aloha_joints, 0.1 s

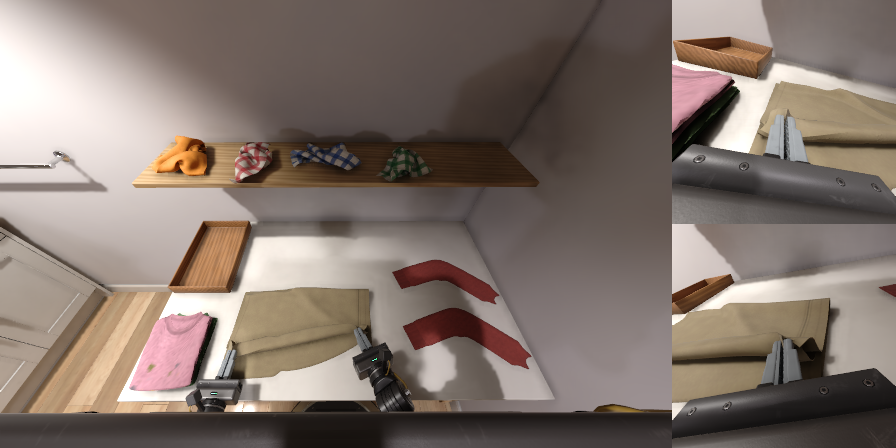R joints 0 21 -83 83 56 -5 -154, 354 -75 818, 88 36 -30, 37 -93 0, 2. L joints -27 28 -44 82 53 19 -144, 291 325 817, 98 -1 -20, -1 -100 0, 3. Torso joints 914. Base. Head 0 48. Camera 129 0 1608, 67 0 -74, 0 -100 0
[-0.469, 0.493, -0.772, 1.427, 0.928, 0.324, -2.517, 0.03, 0.000, 0.371, -1.448, 1.452, 0.973, -0.089, -2.694, 0.02, 0.914, 0.000, 0.000, 0.000, -0.001, 0.839]

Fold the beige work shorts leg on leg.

[-0.470, 0.499, -0.774, 1.437, 0.924, 0.311, -2.521, 0.13, 0.000, 0.370, -1.448, 1.452, 0.972, -0.089, -2.693, 0.14, 0.914, 0.000, 0.000, 0.000, 0.001, 0.838]
